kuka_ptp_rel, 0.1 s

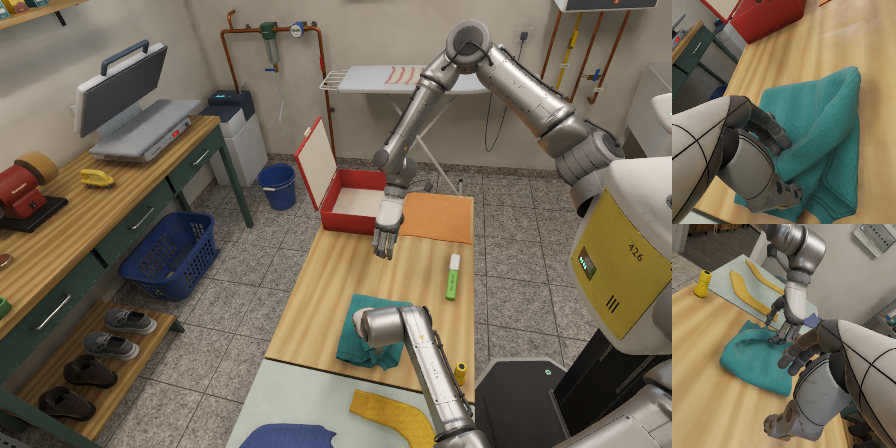R joints 121 67 -148 111 -157 -22 -110, 533 -256 153, 5 13 -99, 39 91 14, 59, tips 12 13 134, 25 88 135, 7 88 135, -11 89 132. L joints 57 34 -64 105 60 -62 8, 597 -17 46, -3 9 -100, -35 93 9, 45, tips 14 -20 134, 25 -82 135, 6 -81 135, -11 -82 131. Torso joints 713. Base. Camera 592 481 934, 9 -73 -67, -99 -3 -10

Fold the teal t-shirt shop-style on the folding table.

R: GRIP(59.6)
L: PTP_REL {A1 -0.05, A2 -0.02, A3 -0.03, A4 -0.01, A5 -0.06, A6 0.03, A7 0.00}
L: GRIP(45.2)
